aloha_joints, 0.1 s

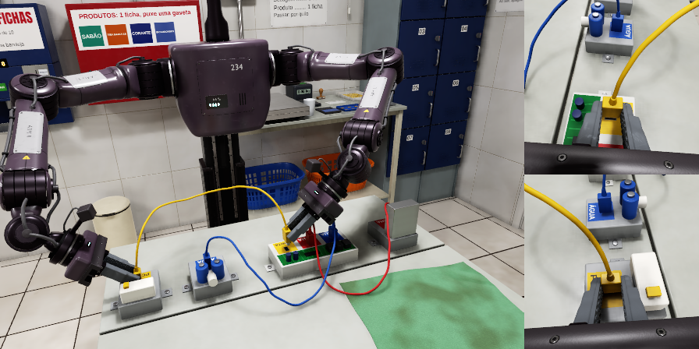R joints 94 58 -123 70 -40 58 -153, 539 -306 57, 2 75 -66, 100 0 3, 21. L joints 93 43 -117 92 -23 30 -118, 533 44 77, 2 -75 -66, -100 -2 0, 21. Torso joints 770. Base. Camera 1199 -200 520, -89 25 -39, 29 96 -5
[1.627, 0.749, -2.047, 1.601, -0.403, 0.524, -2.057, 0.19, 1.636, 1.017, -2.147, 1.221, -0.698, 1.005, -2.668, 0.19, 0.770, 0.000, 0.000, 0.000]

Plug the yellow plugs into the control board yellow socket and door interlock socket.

[1.631, 0.754, -2.046, 1.607, -0.406, 0.524, -2.057, 0.00, 1.638, 1.021, -2.146, 1.223, -0.698, 1.010, -2.670, 0.00, 0.771, 0.000, 0.000, 0.000]
